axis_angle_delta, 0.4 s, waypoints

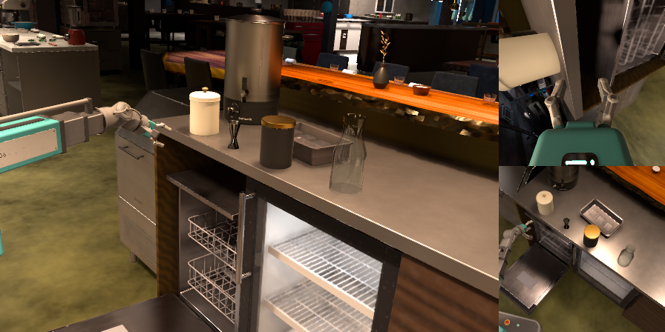R 810 -64 817, 78 -35 -52, -47 20 -86, 48. Camera -475 -1012 1298, 85 40 -34, 45 -89 5

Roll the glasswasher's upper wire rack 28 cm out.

position: 0.0 0.0 -6.9; rotation: -0.37 -0.93 -0.03 0.9
